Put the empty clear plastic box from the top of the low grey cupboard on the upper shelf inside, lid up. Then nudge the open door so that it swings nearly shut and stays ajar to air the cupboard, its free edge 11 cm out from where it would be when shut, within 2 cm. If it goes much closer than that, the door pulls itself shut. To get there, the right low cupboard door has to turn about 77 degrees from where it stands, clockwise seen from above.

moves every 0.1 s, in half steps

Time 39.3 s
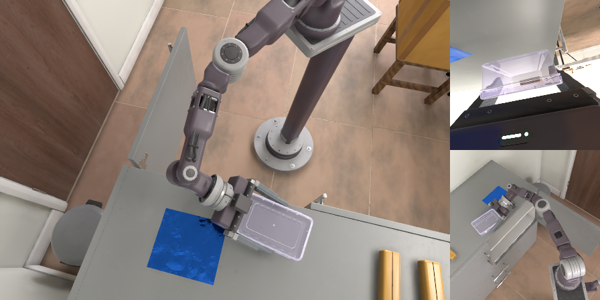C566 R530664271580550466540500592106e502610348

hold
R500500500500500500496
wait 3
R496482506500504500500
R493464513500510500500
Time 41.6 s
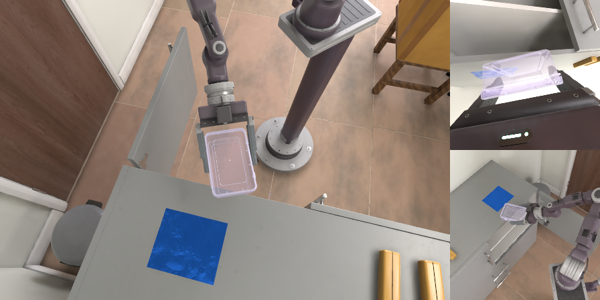C566 R503653305515550414599500517104e481580407

R461522567502540500500
R462532571500538500500
R466554573500536500500e493572565
R471574569500532500500e493600563
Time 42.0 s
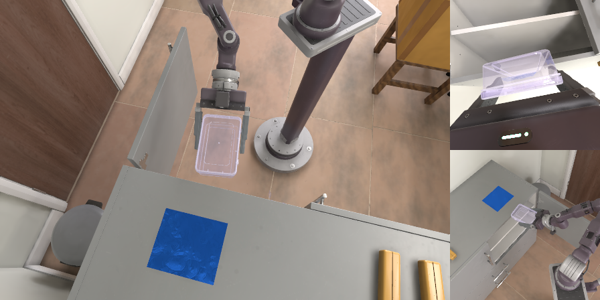C566 R495662320490550414599500488104e480587420

R480594552502524500500e496616546
R487608533502516500500
R491614511502508500500
R496614498502504500500
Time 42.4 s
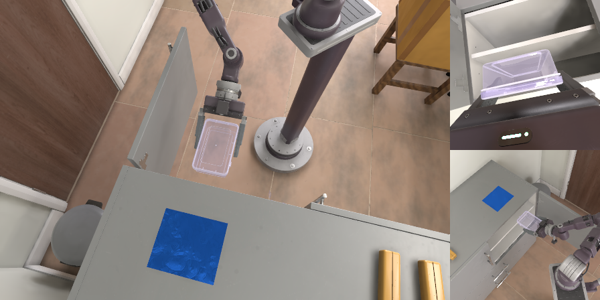C566 R492682326481549415598500478104e480611427

R497604486
R498590480502502500500
R498566480
R499544486
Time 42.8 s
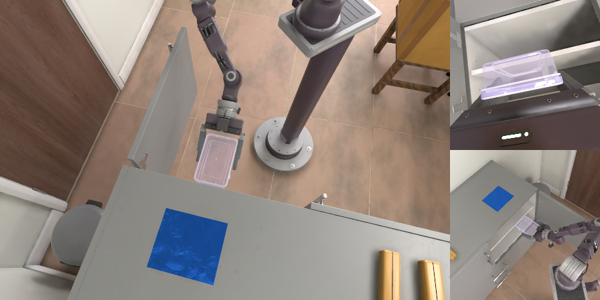C566 R492699322480550416597500477104e482627424

R497522492
hold
hold
hold
R497508484e503516490
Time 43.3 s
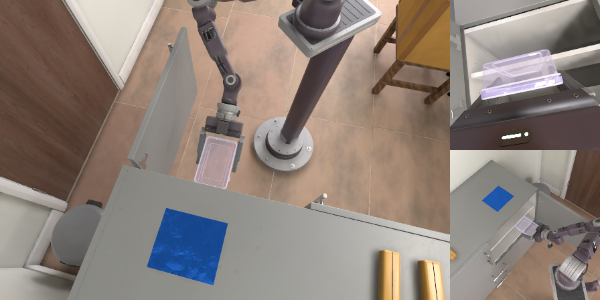C566 R491700321480550416597500477104e483629422

R493516464e502522470
R487522437500502500500
R482522419
R478518403
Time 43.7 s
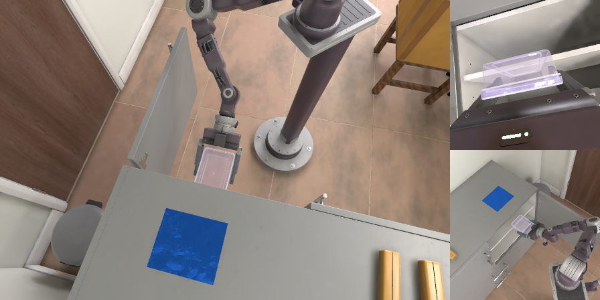C566 R490704313480550416597500477104e483633412

R478512401
R476506398
R474504398
R476502402
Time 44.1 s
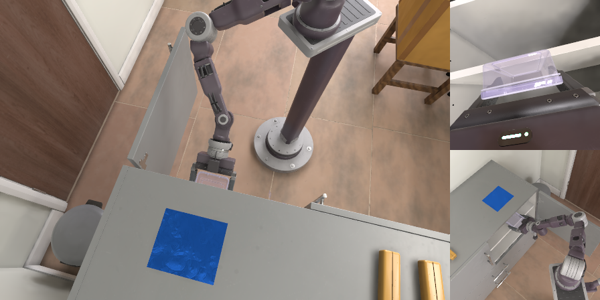C566 R484706291480550416597500476104e484632393

R479502407
R479500417
R482502425
R485504439
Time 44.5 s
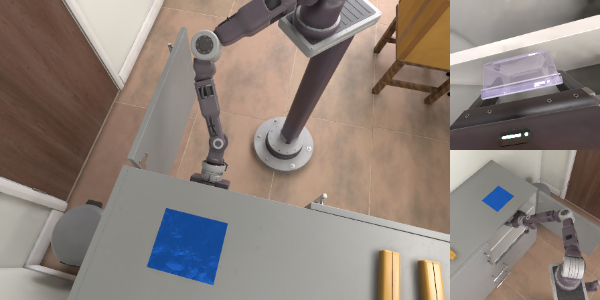C566 R480707274480550416597500477104e488631376

R488506453
R491508469
R495510482
R497508492
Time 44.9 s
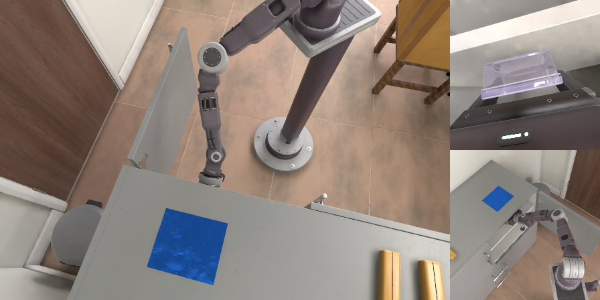C566 R479709267480550416597500476104e492632369

hold
hold
hold
R500500502500500500510
hold
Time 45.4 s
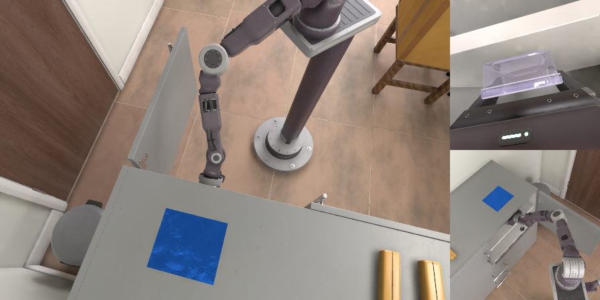C566 R479709267479550416597500476104e492633369

hold
hold
hold
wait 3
R505498518
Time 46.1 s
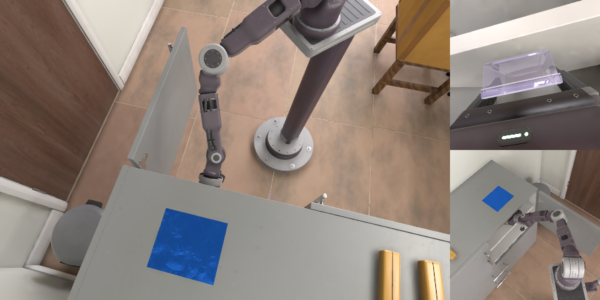C566 R479709267479550416597500476110e492633369

R509496539e480504546
R516492571e466502575
R521488591e463500593
R522482605
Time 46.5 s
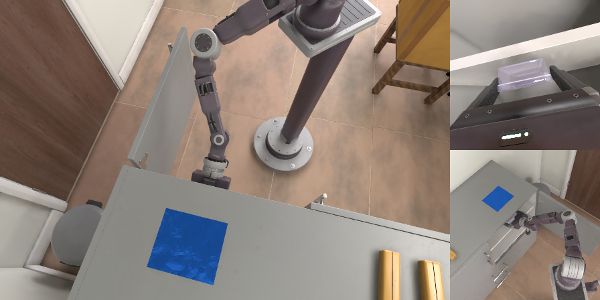C566 R481708279479550416597500476110e487633381

R523478609
R519474611
R517470611502500500473
R511464611
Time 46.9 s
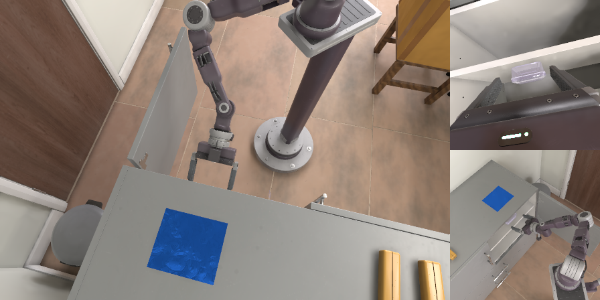C566 R485703300479550416597500476110e482630402

R507460608504500498460e490458603
R498454606504502498460
R492450603506502498460
R484442600508502497460
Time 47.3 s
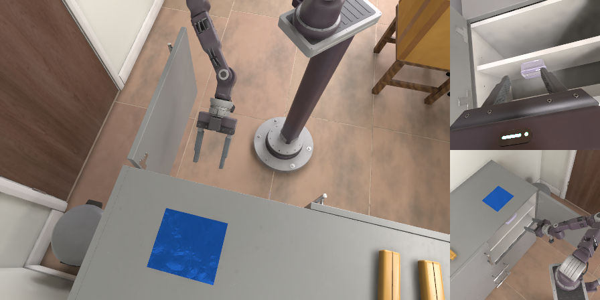C566 R485692324479553418597500475070e480620421

R480438596510504497460
R475434594512506497460
R471432591514506497460
R465432587514504495460
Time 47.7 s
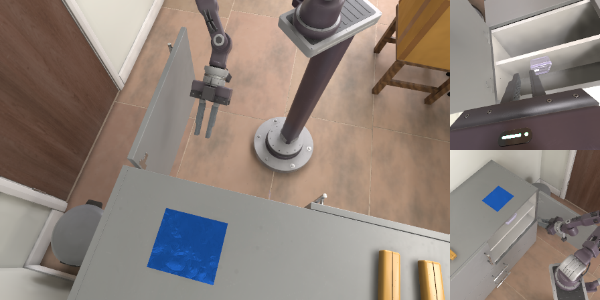C566 R481680342477560424596500471012e482598433

R461432585514506495500
R457430586514506495500
R452432582514506495500
R444436581516506495500
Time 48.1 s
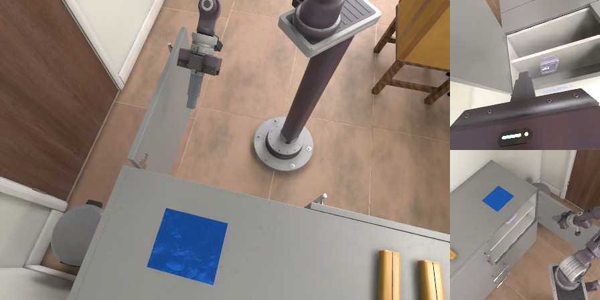C566 R472667358477568431595500468000e490573440

R436442581516508495500
R426450578518508495500
R418458575516508495500
R409472567516506495500
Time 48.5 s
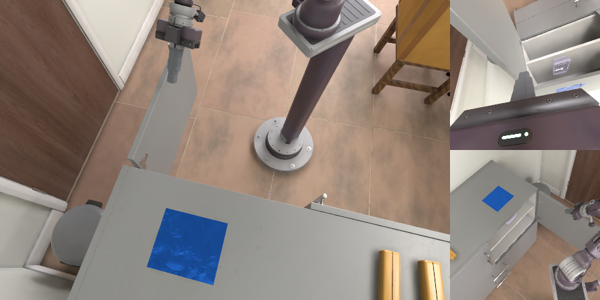C566 R458657373476576440593500463000e499557440

R400484560514506495500
R398502550510506497500
R405522540508504499500
R424550528
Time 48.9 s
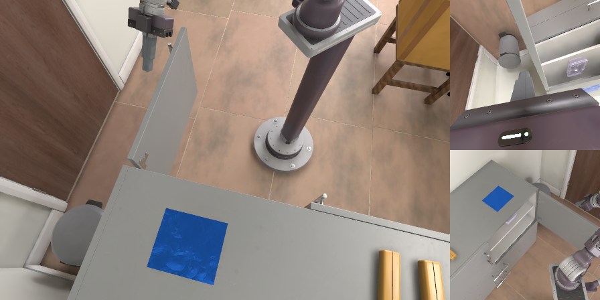C566 R439659383477580445592500461000e496559437

R447574518504502500500
R475588508
R492588501
R504570498
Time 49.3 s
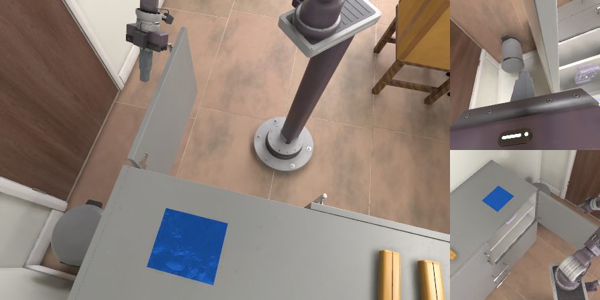C566 R435675384477581446592499461000e489573437

R506548498
R506524500
hold
hold
